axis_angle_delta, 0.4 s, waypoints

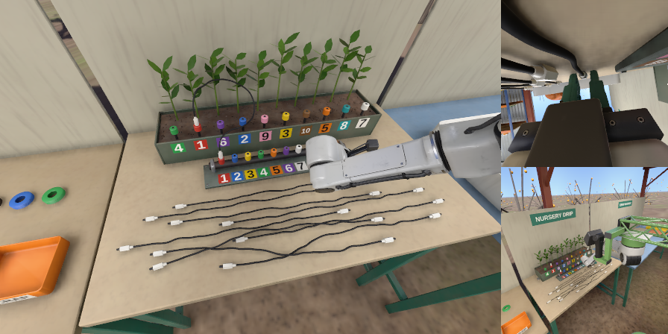R 845 -258 19, 0 -82 -57, 100 0 0, 19. Base. Head -12 50. Camera 518 179 535, 63 -13 -77, -21 -98 0

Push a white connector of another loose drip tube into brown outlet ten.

position: 0.0 0.0 -0.1; rotation: 0.20 -0.60 0.78 0.1; gripper: 0.0
base: 0.0 0.0 0.0
